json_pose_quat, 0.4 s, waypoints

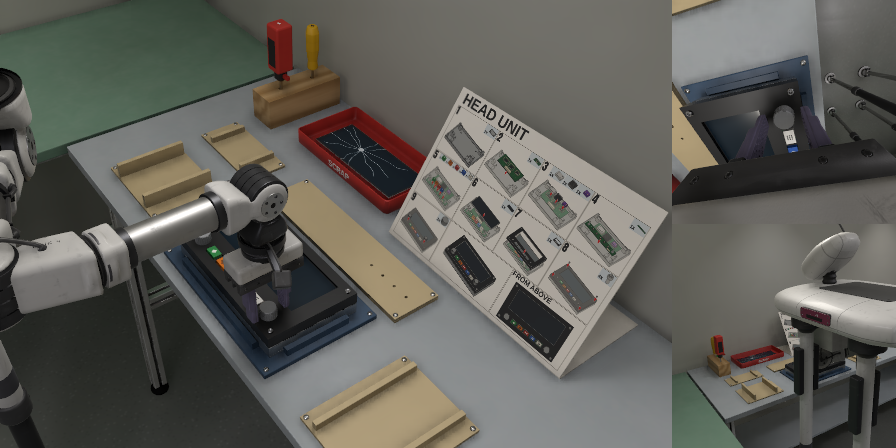R 499 -352 927, 1 -1 -100, -100 0 -1, 46. Base. Camera 99 -1079 1804, 45 61 -65, 81 -58 1
{"arm": {"position": [0.499, -0.352, 0.927], "rotation": [0.001, 0.709, -0.705, 0.006], "gripper": 0.046}, "base": [0.000, 0.000, 0.000]}

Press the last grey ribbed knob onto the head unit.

{"arm": {"position": [0.499, -0.351, 0.942], "rotation": [0.000, 0.709, -0.705, 0.005]}}
